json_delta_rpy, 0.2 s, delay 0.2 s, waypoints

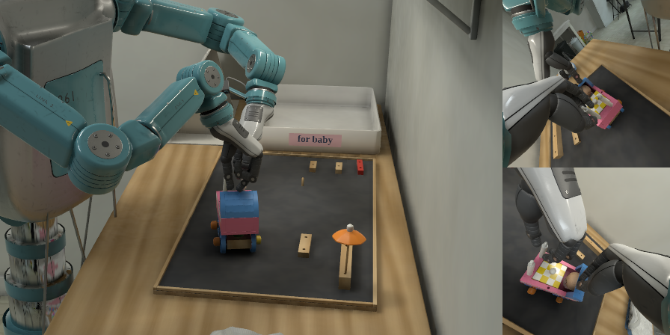R 434 78 154, -18 -5 -98, 95 24 -19, 0, tips 15 37 125, 16 56 126, 6 44 74. L 413 174 145, -5 -2 -100, -24 97 -1, 16, tips 15 -32 124, 24 -62 125, 7 -63 125. Base. Camera 1045 -1313 791, -36 86 -37, 92 39 1

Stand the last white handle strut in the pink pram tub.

{"right": {"position": {"x": -1.1, "y": -0.7, "z": -1.9}, "rotation": {"roll": -0.1, "pitch": 0.2, "yaw": 0.1}, "thumb": {"thumb_x": 0.9, "thumb_y": -0.3, "thumb_z": -0.2}, "index": {"index_x": -1.0, "index_y": 2.0, "index_z": 0.8}, "middle": {"middle_x": 0.0, "middle_y": -0.1, "middle_z": 0.2}}, "left": {"position": {"x": -0.3, "y": -0.1, "z": 25.2}, "rotation": {"roll": 0.2, "pitch": -0.6, "yaw": 0.0}, "thumb": {"thumb_x": 0.1, "thumb_y": 0.4, "thumb_z": 0.0}, "index": {"index_x": 0.0, "index_y": -0.1, "index_z": 0.0}, "middle": {"middle_x": 0.0, "middle_y": -0.5, "middle_z": 0.7}}, "base": {"forward": 0.1, "left": -0.2, "turn_left": 0.0}}
